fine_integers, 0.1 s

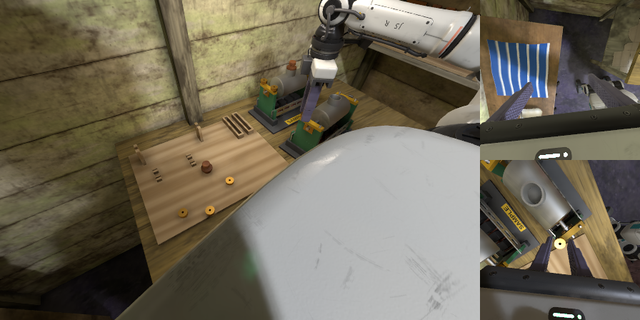R 323 -543 163, 0 0 -100, -60 80 0, 35. L 466 398 295, 0 0 -100, 0 -100 0, 128. Base. Head -46 50. Camera 123 -55 527, 45 -46 -77, -72 -70 0
32283,-54271,16289,-9928,29790,0,3486,46582,39779,29497,-31412,-11,-9,12800,0,0,0,-8020,8741

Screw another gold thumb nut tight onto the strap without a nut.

32288,-54268,16788,-9960,29776,-2,3486,46613,39751,29523,-31412,-11,-10,12800,-3,-2,-3,-8017,8740
